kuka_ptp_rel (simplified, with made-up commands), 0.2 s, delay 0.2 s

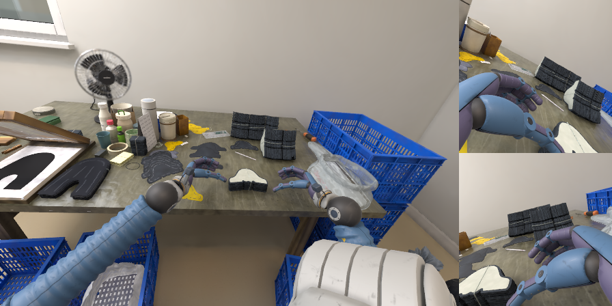R joints -28 10 68 143 -126 47 -124, 312 -656 67, 88 17 -43, 30 -92 25, 68, tips 15 0 143, 23 83 142, 6 83 142, -10 84 137. L joints 60 -2 -74 100 27 -31 103, 486 -502 89, -40 -88 -24, -90 43 -8, 68, tips 15 0 143, 23 -83 142, 6 -83 142, -10 -84 137. Torso joints 251. Camera 111 -74 516, 53 -67 -51, -75 -66 10

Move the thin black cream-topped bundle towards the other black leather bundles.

R: GRIP(68.5)
L: PTP_REL {A1 -0.03, A2 -0.01, A3 0.02, A4 -0.01, A5 0.02, A6 -0.02, A7 -0.05}
L: GRIP(68.0)
